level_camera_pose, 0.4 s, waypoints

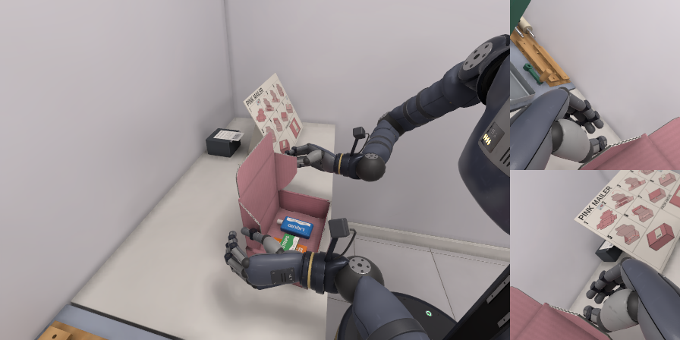R 78 382 608, -98 14 -15, -16 0 99, 10, tips 15 35 125, 21 59 126, 4 60 125, -13 60 122, -27 62 109. L -45 382 331, -53 14 83, 84 0 54, 11, tips 15 -34 125, 21 -59 125, 4 -60 125, -13 -60 122, -28 -62 109. Base. Camera 543, -2 56 83, 100 4 0
R520595402402514485484500599010t500500500i500500500m500500500r500500500l500500500 L489596333447514583584500554011t500500500i500500500m500500500r500500500l500500500 B500500500

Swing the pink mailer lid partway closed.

R519595398405514474473500596010t500499500 L491595335457514589590500544010t499500499l500499500
